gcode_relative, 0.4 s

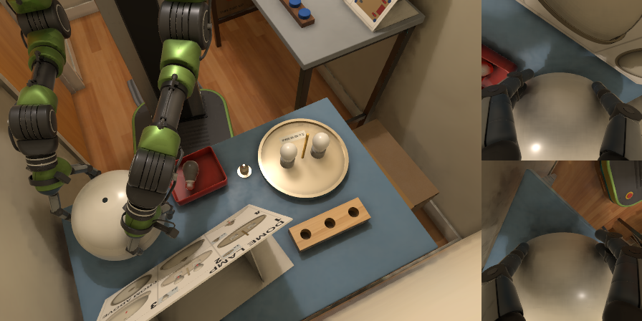R 529 -202 70, 12 19 -97, -86 51 -1, 102, tips 0 -60 145, 12 58 147, -12 60 146. L 657 -33 73, -6 -7 -100, 74 -67 1, 95, tips 0 56 146, 12 -50 148, -12 -62 147. Base. Camera 933 168 868, -46 5 -89, 20 98 -5

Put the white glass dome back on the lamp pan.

T1 G91 G1 X-0.9 Y21.1 Z65.5 A0.0 B-0.1 C1.3 S86.8
T1 M100 (thumb) 0.0 1.2 0.3
T1 M100 (middle) 0.0 -1.8 -0.1
T2 G91 G1 X-5.7 Y24.2 Z64.3 A0.0 B0.1 C1.7 S82.5
T2 M100 (thumb) 0.0 8.4 -0.8
T2 M100 (index) 0.0 -5.2 -1.1
T2 M100 (middle) 0.0 -5.8 -1.1
